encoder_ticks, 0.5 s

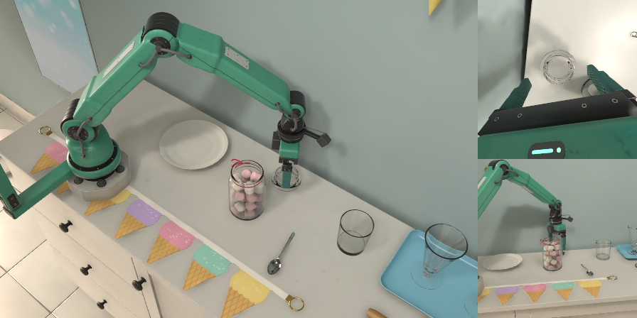R joints -36 37 90 52 6, 419 302 68, 0 0 -100, 50 -87 0, 110. Camera 854 -459 1066, -41 52 -74, 79 62 0
1641,2472,3078,2641,2114,110

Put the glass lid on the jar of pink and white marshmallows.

1643,2515,3088,2587,2112,110
